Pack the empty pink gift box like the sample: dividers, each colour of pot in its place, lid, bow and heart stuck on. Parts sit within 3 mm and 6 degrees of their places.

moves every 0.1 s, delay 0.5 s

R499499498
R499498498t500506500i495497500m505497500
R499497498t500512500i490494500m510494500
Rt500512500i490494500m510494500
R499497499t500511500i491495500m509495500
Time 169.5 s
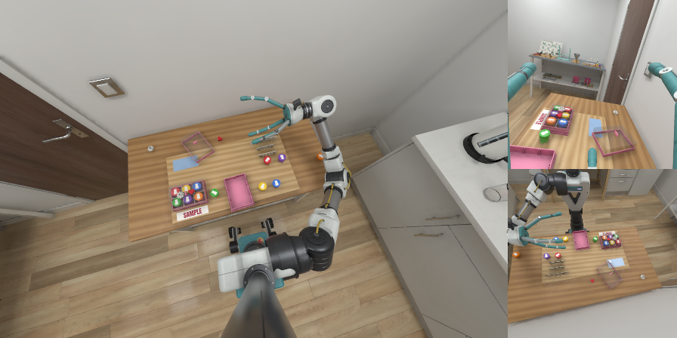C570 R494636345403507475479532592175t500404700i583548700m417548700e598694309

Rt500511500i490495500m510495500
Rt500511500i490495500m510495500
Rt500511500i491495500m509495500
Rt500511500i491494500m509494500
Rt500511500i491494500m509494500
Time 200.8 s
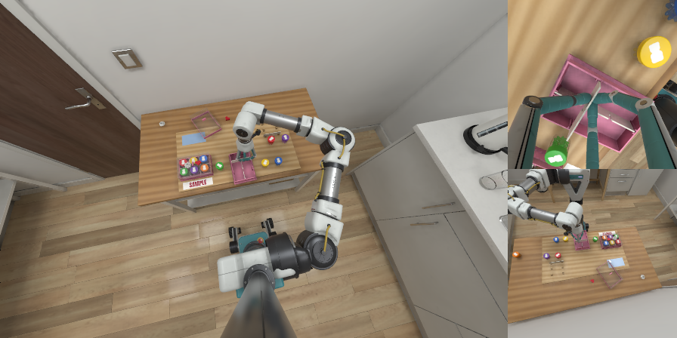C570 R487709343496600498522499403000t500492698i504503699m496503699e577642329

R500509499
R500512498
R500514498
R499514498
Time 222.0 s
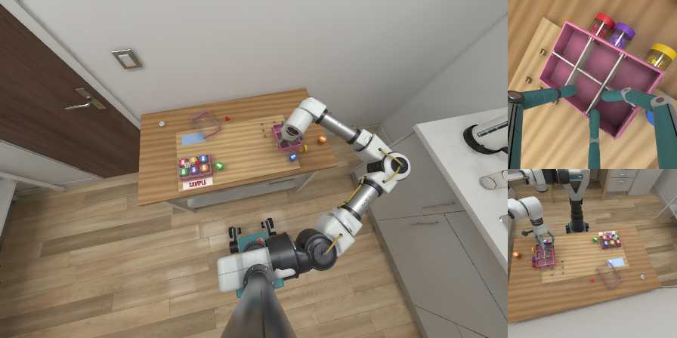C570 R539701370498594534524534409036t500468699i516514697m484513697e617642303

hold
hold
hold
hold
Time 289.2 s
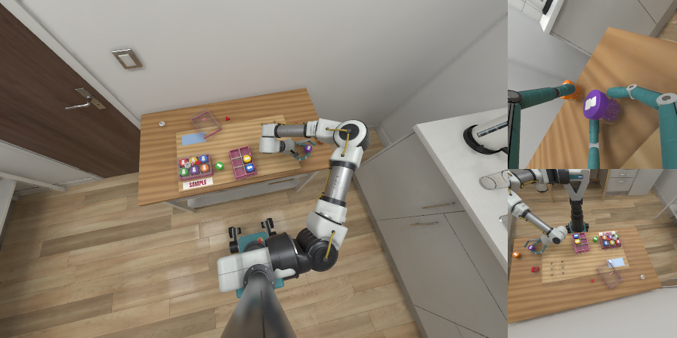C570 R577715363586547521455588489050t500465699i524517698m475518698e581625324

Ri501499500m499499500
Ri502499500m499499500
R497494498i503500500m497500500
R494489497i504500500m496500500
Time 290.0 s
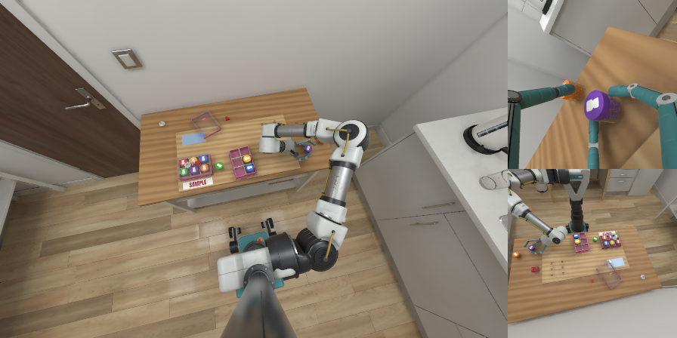C570 R577715363586547521455588489053t500465699i527518699m474518699e581625323

R486474494492491516500
R488476493489487521500
R490478493488484525500
R493481493488481526500e563496458
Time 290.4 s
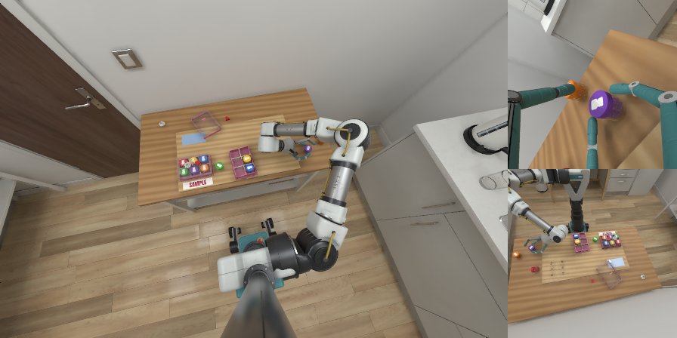C570 R575711362586547521454588488057t500465699i530518699m470518699e580623323

R497485494489479527500
R501489495491478527500
R505493496492477527500
R508497498494477526500
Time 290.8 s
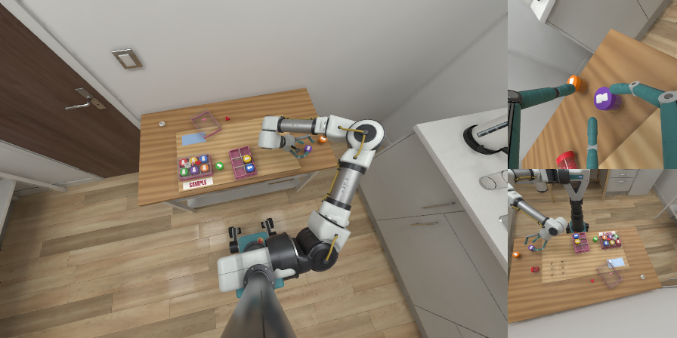C570 R571705361579557523446582481057t500465699i530518699m470518699e588617317

R509499498496479524500e557549450
R509501499498481520500e547549455
R507501499500485516500
R505501499500489511500
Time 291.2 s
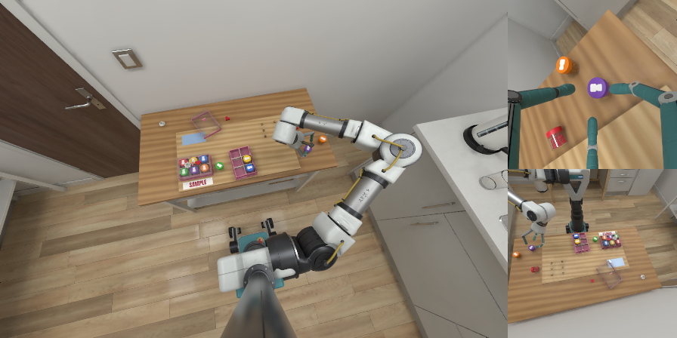C570 R567701360551582527431558456057t500465699i530518699m470518699e608617304

R503499499501493507500
hold
hold
hold
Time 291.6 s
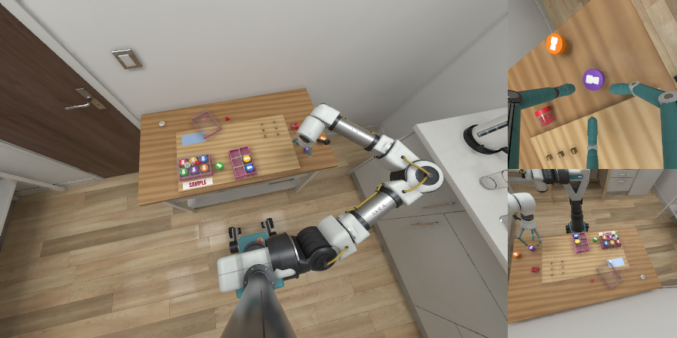C569 R567701360520593531431536437057t500465699i530518699m470518699e626630288

hold
R502501501496500501500t500501500i499499500m501499500
R505504503492500502500t500502500i498499500m502499500
R510509506486500503500t500506499i493496499m508496499
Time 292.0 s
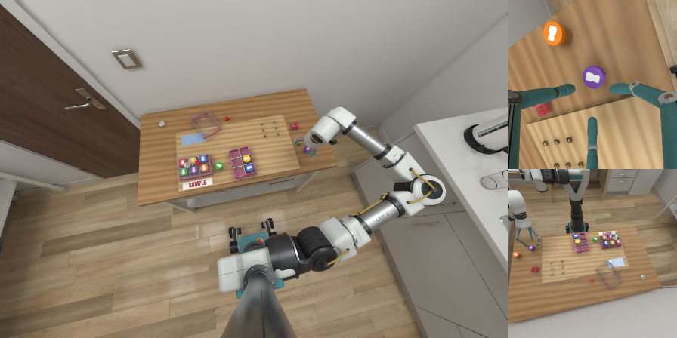C569 R568701360508594532435529430057t500465699i530518699m470518699e632637281

R513512509481500504500t500501500i499500500m501500500
R515514510479500504500t500505499i495497499m505497499
R514514509480500504500t500499501i502501501m497501501
R511516507485500503500
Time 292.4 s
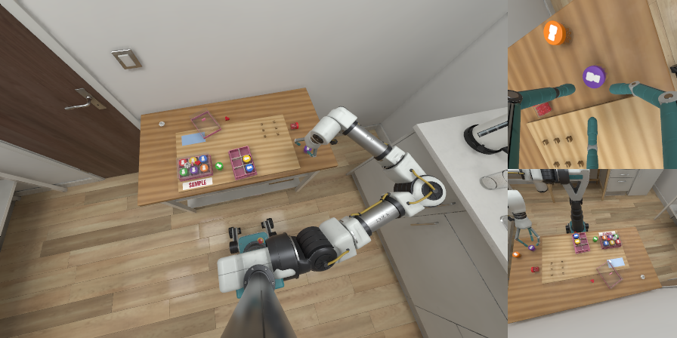C569 R568701360507594532435529430057t500465699i530518699m470517699e632637281

R507518504490500502500
R504518502
R501516500
R500510499499500500500
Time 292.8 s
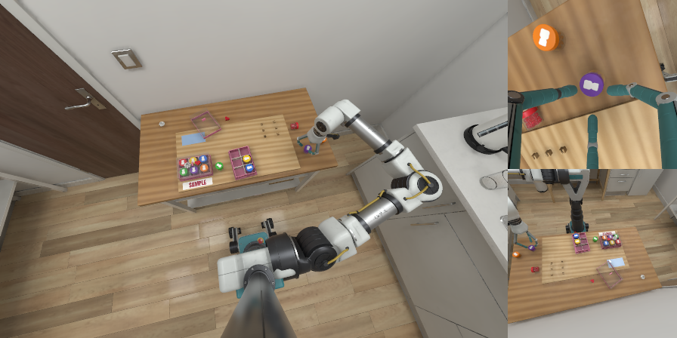C569 R572705361503599515434513426049t500468699i527516699m474515699e630636285

hold
hold
hold
hold
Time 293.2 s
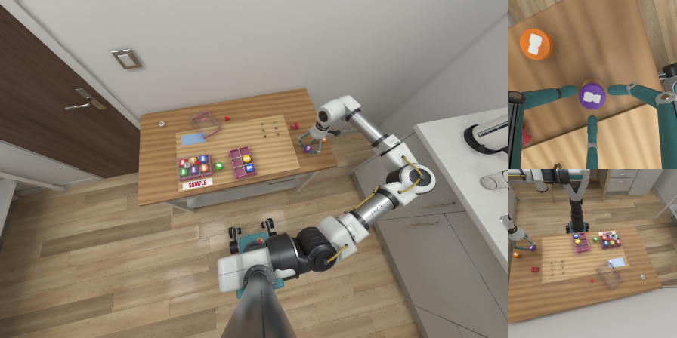C570 R574710362501600501434501425051t500468700i528516699m472516700e627636290

Rt500506500i496497500m504498500
hold
Rt500506500i496497500m504498500
Rt500506500i496498500m504497500
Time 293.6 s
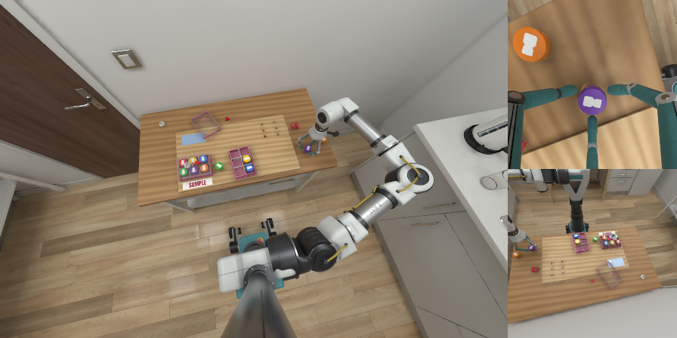C570 R575714362500600500434500425051t500468700i528516699m472516700e627637290

Rt500506500i496498500m504497500
Rt500501500i499500500m504497500
Rt500504498i495497498m505497498
Rt500508497i489493497m510494497
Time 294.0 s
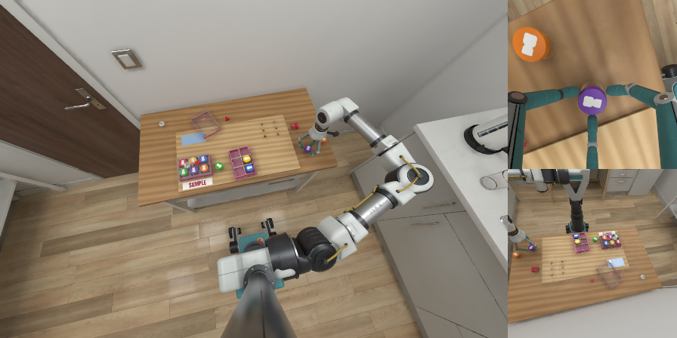C570 R575714362500600500434500425043t500473700i525514699m475514700e627637290

Rt500511497i487492496m512493496
Rt500508498i490494497m510495497
R499497499i490494497
R499492499t500508498i490493497m510494497
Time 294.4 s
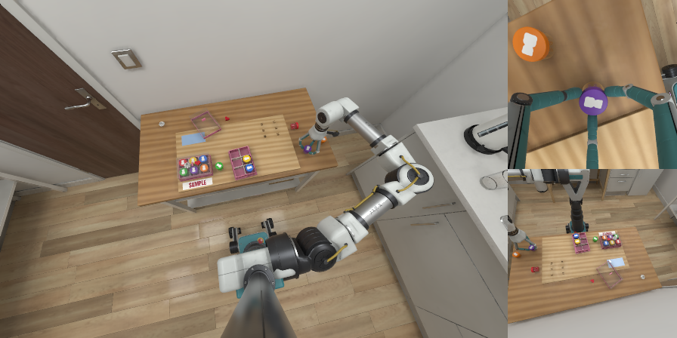C570 R575714362500600500434500425038t500476700i523513700m477513700e627637290

R499484499501500501500e500495498
R496472498502498501500i489493497m511494497
R491462496503495500500
R481457493505488500500t500509498
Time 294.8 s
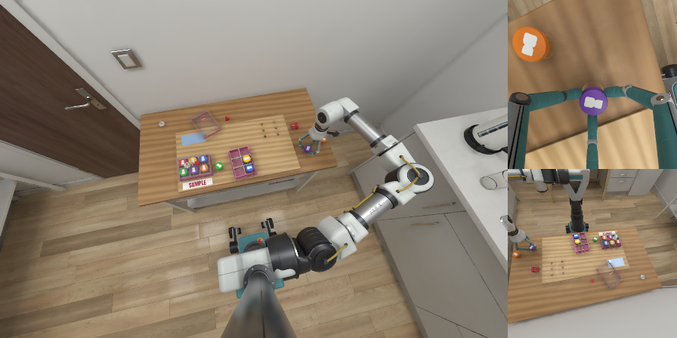C570 R575714362501600500434500425036t500477699i522513699m478513699e627637290

R469459490508480499500i488493496m512493496
R456468486512472498500
R446478483515465497500i488492496
R438488482517461495500i487492496e496491503
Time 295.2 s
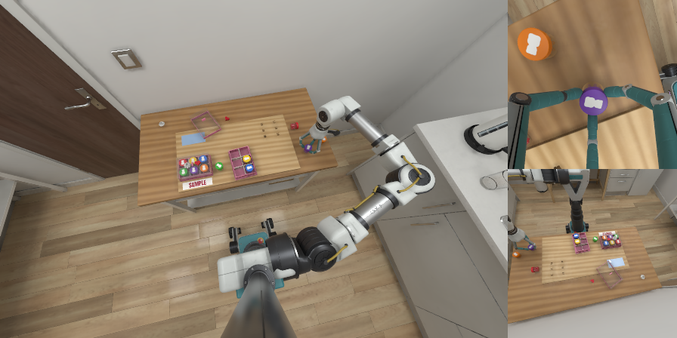C570 R574711362500600500434500425036t500477699i522513699m478513699e627636290

R435494481517458494500t500510497m513492496e490487508
R433498481514457493500t500511497i486492496
R431499481511456492500
R430499482508456492500i486491496m514492496
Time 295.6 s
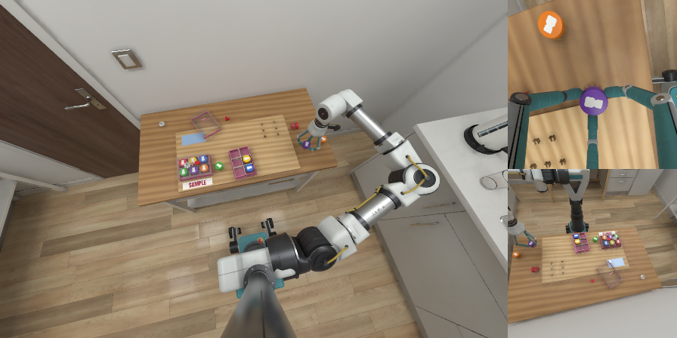C570 R567699361500600508448506415036t500477699i522513699m478513699e626633289

R430499483505455492500e468481528
R430499483503455492500
R430498483502455492500
R430499484499455491500
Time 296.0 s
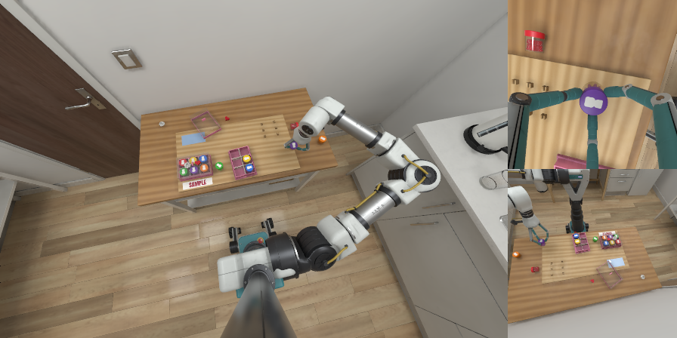C570 R550696358499597523483523404035t500477699i522513699m479513699e623628292

R430499485497456490500
R430498486493456489500e439488536
R431498487491457488500
R433498487488458488500
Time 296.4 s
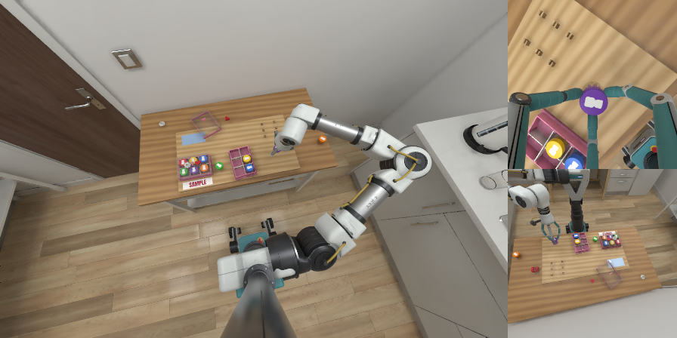C570 R526696352494595530537530412035t500478699i522513699m479513699e613622301

R436499488487460489500
R443499489487464492500
R452500491489469494500
R465502493492477496500
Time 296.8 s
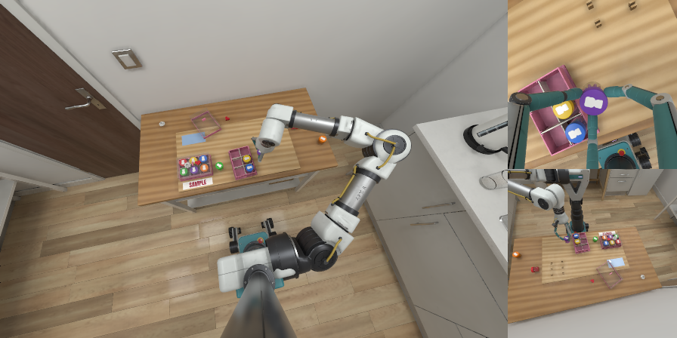C570 R505696347492597524576522439035t500478699i522513699m479513699e597617312

R477505494494485498500
R487504497497492499500
hold
R497500498
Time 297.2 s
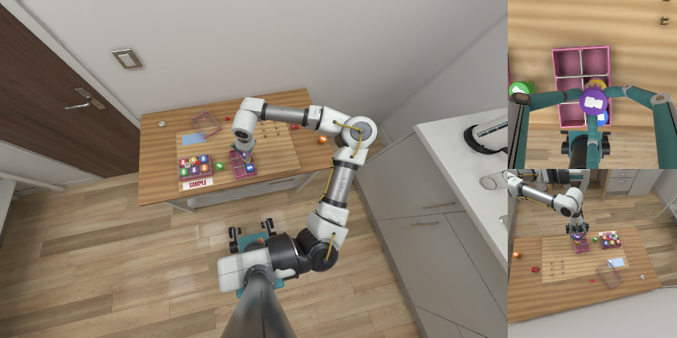C570 R488696343496599510596506471035t500477699i522513699m479513699e575616322

hold
hold
hold
hold
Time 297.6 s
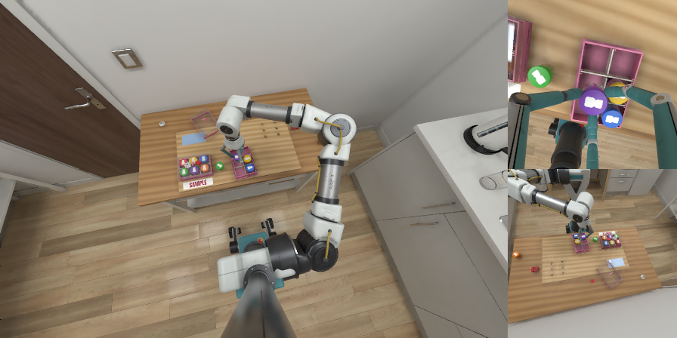C570 R478697341500600500600500495035t500477699i522513699m479513699e565619326

hold
R499503499
R499509499500499500500e500503501
R498516499
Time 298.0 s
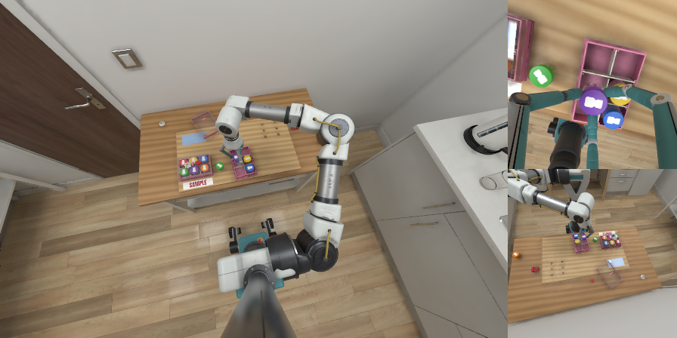C570 R477698340500600499600500497035t500477699i522513699m479513699e564619326

R498522499
R498525499
R499526499
R499522499501500500500
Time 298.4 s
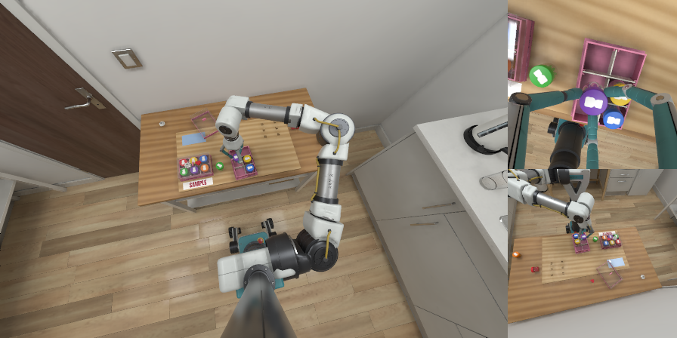C570 R476698340500600500600500497035t500477699i522513699m479513699e564619326

R499517499
R499510498
hold
hold
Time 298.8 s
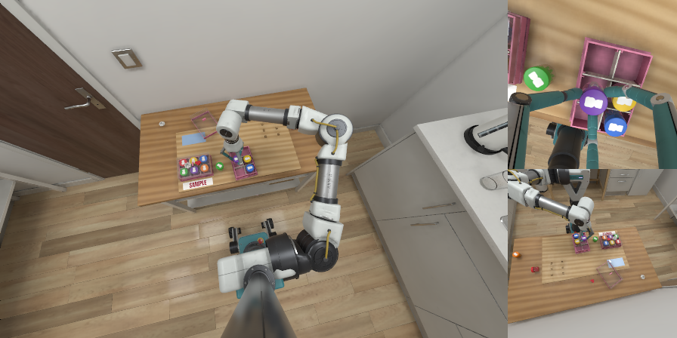C570 R476703340500600499600500498035t500477699i522513699m479513699e564621326

hold
hold
Rt500505499i493495498m507496498
R500498499t500501500i500500501m500500501
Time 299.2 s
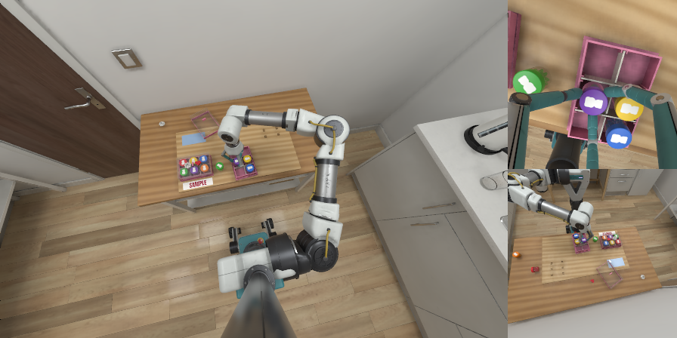C570 R476710340500600500600500498035t500477699i522513699m479513699e563623327

Rt500499500i501501500m499500500
Rt500498500i501501500m499501500
Ri502501499m499501499
R499499499t500497500m498501500
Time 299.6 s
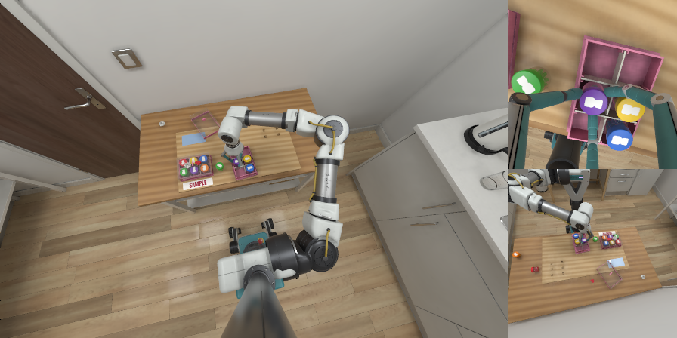C570 R476710340500600500600500498035t500477699i522513699m479513699e563624327

Rt500494500i504502500m496502500
Ri503501500
Ri502501500
R499498499
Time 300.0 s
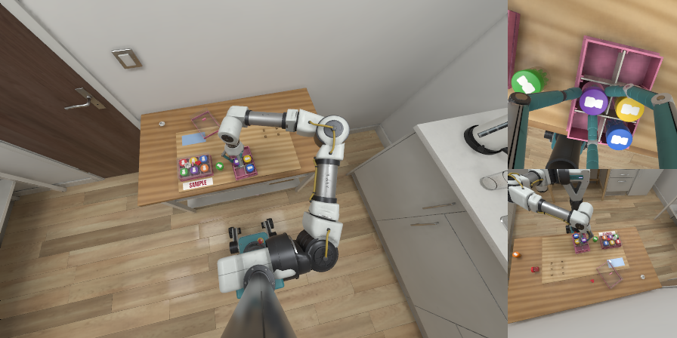C570 R476710340500600500600500498039t500476699i524514700m477514700e563624327

R499493499
R499487498
R498481498500498500500
R498478497501495501500
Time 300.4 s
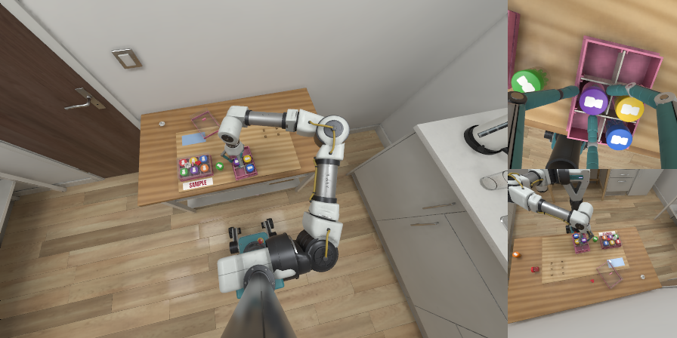C570 R476710340500600500600500498048t500470699i527515699m474516699e563624327

R495481495503490502500
R492485492505484504500
R487490488508475505500e505494497
R484493485510468506500
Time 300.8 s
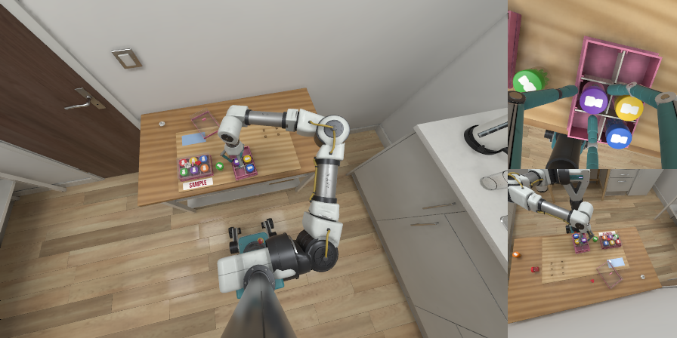C570 R476709340500600500600500498050t500469699i527516699m473516699e563623327

R482495482512464506500
R481496481514462506500
R481497482515462505500
R482497483515463504500
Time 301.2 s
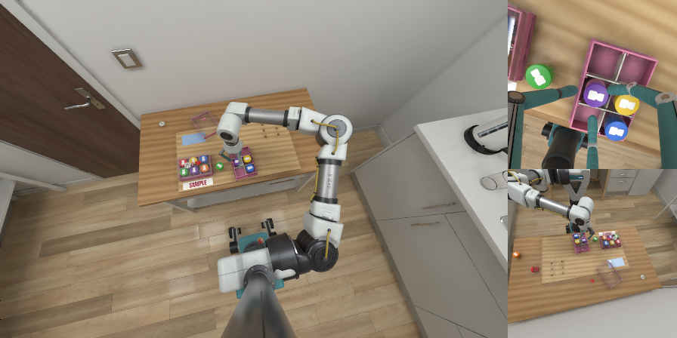C570 R475704340498600501600502504050t500469699i527516699m473516699e564621326

R484497484514468502500
R486498486512473502500
R489498490510480501500
R492499493507486501500
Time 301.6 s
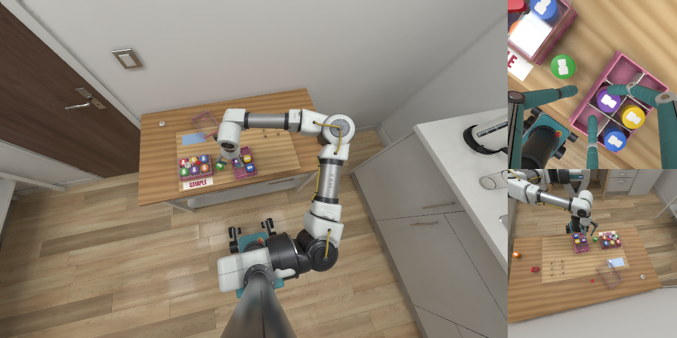C570 R469702336489599512591505541050t500469699i527516699m473516699e565620326

R495499495504492500500
hold
hold
hold
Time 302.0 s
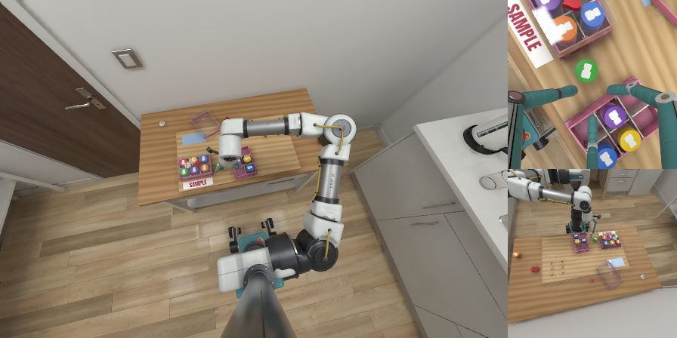C570 R464701332480596521570499572050t500469699i527516699m473516699e566620326

hold
R496500501498500498500
R491502504495500495500e484502503
R483506508490500490500
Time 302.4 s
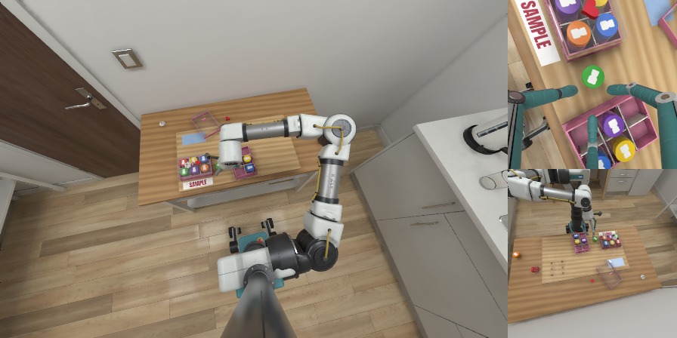C570 R462701331476594524560495580050t500469699i527516699m473516699e565620326

R477509512486500486500
R475510512484500484500
R477511511485499485500
R482513508489499489500
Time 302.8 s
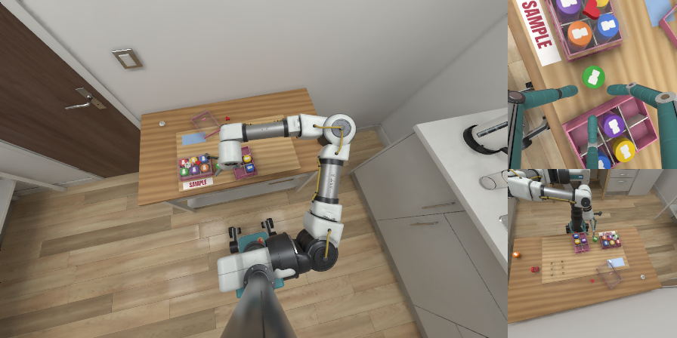C570 R461701330476594524560495580050t500469699i527516699m473516699e565620326

R488516504493499492500
R493517502496500496500
R496516500
R498511500
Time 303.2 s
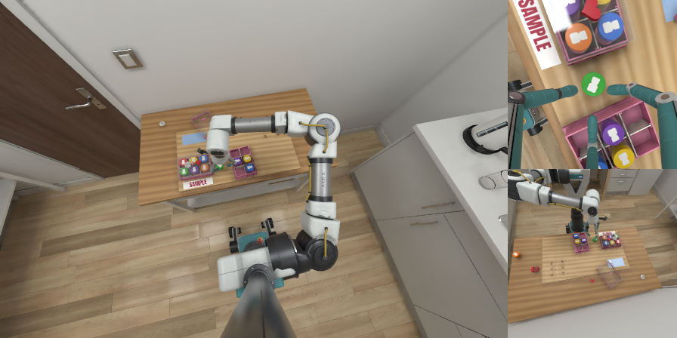C570 R456704333489599511560498580050t500469699i527516699m473516699e553622329

hold
hold
hold
hold
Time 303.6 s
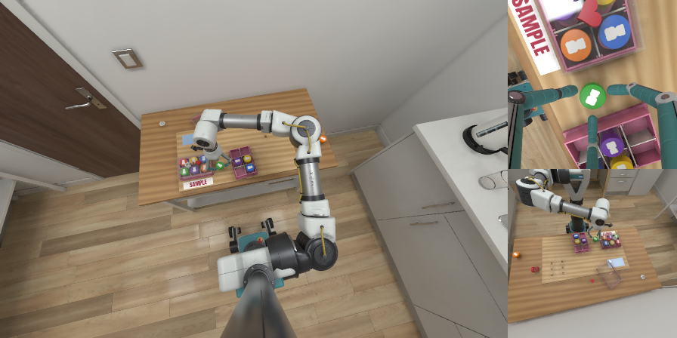C570 R453708335499600501559500581050t500469699i527516699m473516699e542627330

hold
hold
R500499498t500505500i496498500m504497500
hold
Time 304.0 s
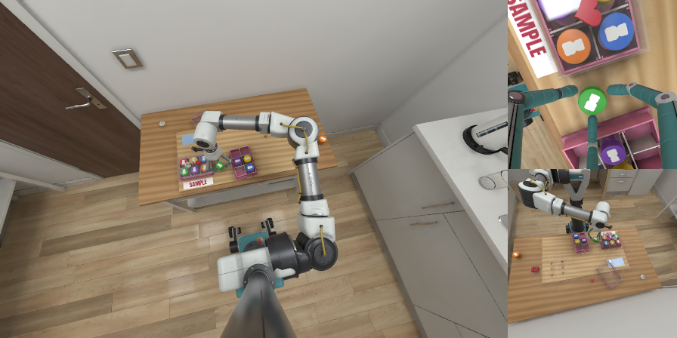C570 R453712335500600500559500581050t500469699i527516699m473516699e541629330

Rt500505500i496498500m504497500
Rt500505500i496498500m504498500
Rt500505500i496498500m504498500
Rt500501500i500499500m501500500
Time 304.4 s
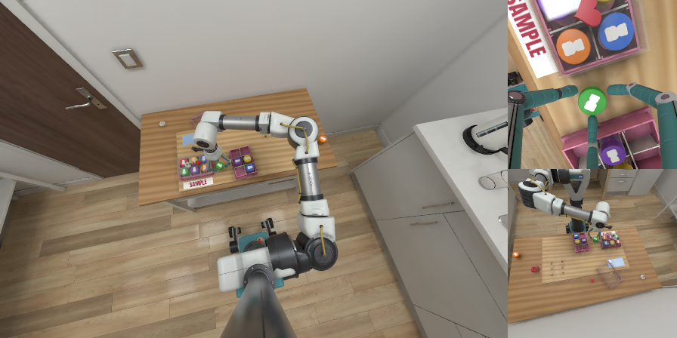C570 R453712335500600500559500581050t500469699i527516699m473516699e541629330

Rt500504498i495496498m506496498
Rt500508497i489493496m511493496
Rt500511496i485492495m514491495
Rt500510497i486493496
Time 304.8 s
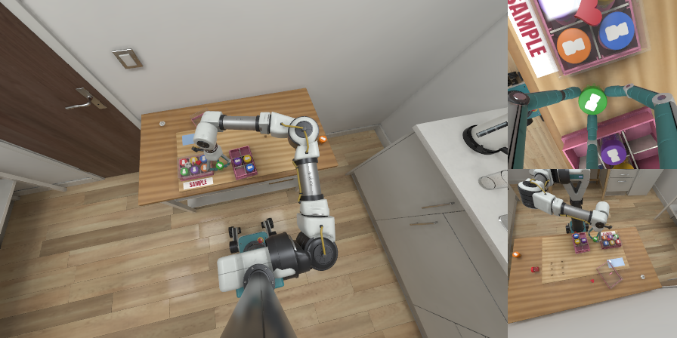C570 R453712335500600500559500581039t500475700i523514699m477513700e541629330

R500498499
R500492499t500509498m514492496
R500484499500501499500
R501473500500505500500
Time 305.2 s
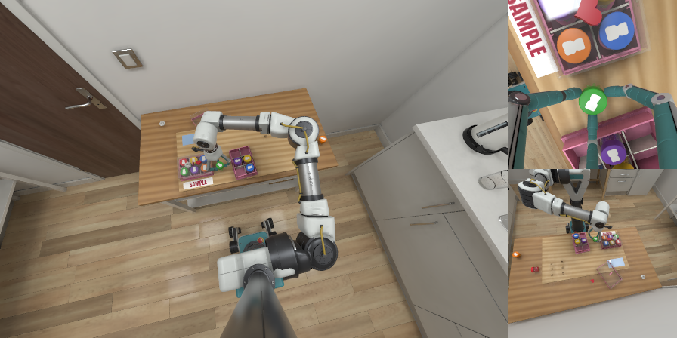C570 R453712335500600500559500581037t500476699i522513699m478513699e541629330

R502465502500511500500
R505464505500521500500e507479494
R508467507500529500500
R511476510500538499500
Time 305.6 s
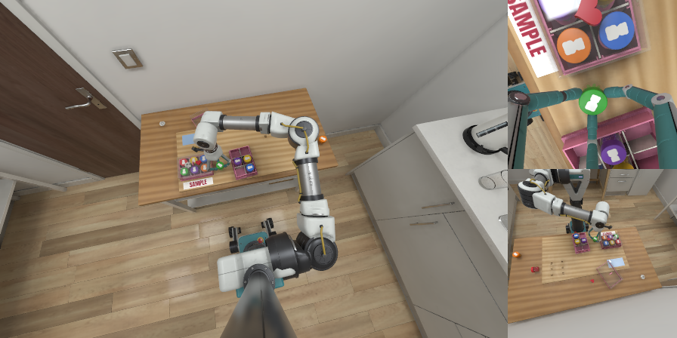C570 R453712335500600500559500581035t500477698i521513699m478512699e542628330

R513484511500543499500
R514491512500547499500
R514495513500548500500
R514498513500548500500
